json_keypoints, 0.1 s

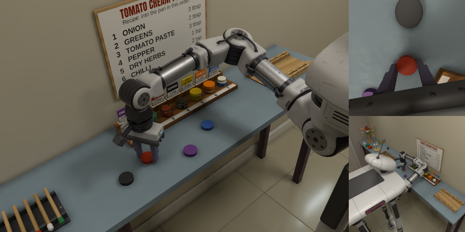R 578 356 738, 0 0 -100, 86 50 0, 41. Base. Camera 16 618 1379, 65 -43 -63, -61 -79 -8
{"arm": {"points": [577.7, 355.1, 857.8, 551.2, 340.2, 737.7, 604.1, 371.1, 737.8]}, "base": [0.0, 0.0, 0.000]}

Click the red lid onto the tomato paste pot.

{"arm": {"points": [579.2, 352.7, 878.1, 556.6, 340.9, 758.0, 601.8, 365.5, 758.1]}, "base": [0.0, 0.1, 0.000]}
